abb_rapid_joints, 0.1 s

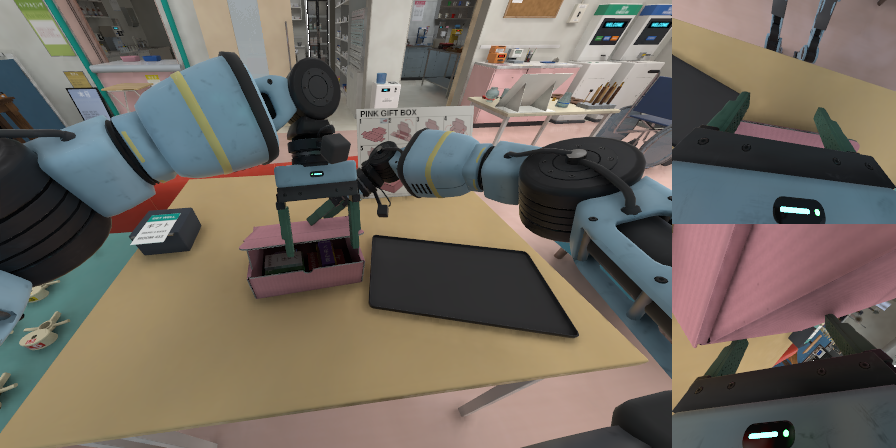R joints 129 18 -121 53 -10 61 136, 655 -48 890, -8 78 -62, -73 38 57, 108. L joints 132 1 -86 65 125 -108 71, 461 -33 998, -48 -1 -88, -1 100 0, 90. Torso joints 344. Base. Head -9 41. Camera 218 -14 1252, 74 -12 -66, -16 -99 0
T_ROB_R: MoveAbsJ [129.1,18.1,-121.4,53.2,-10.3,60.6,136.0], vmax, fine, tool0;
T_ROB_R: g_MoveTo 108.2;
T_ROB_L: MoveAbsJ [131.7,1.4,-86.5,65.2,124.9,-108.2,71.4], vmax, fine, tool0;
T_ROB_L: g_MoveTo 90.1;
Set_torso [343.7];
Set_base [0.0,0.0,0.0];
Set_head [-9.5,41.3];

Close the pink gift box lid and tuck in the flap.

T_ROB_R: MoveAbsJ [129.2,18.1,-121.5,53.3,-10.4,60.4,135.9], vmax, fine, tool0;
T_ROB_L: MoveAbsJ [131.5,1.2,-86.6,64.8,124.5,-108.1,71.1], vmax, fine, tool0;
Set_base [0.1,-0.1,0.0];
